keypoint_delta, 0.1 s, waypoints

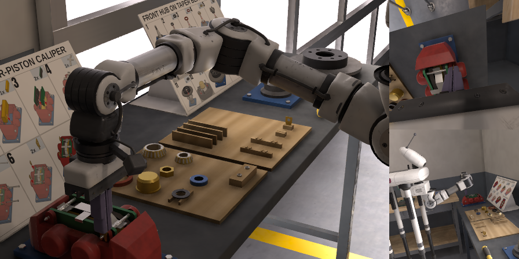R -148 540 873, 0 100 0, -48 0 -88, 0. Base. Camera 1536, 0 40 92, 100 0 0

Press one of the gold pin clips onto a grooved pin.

R501497499496500498500500506 B499500500
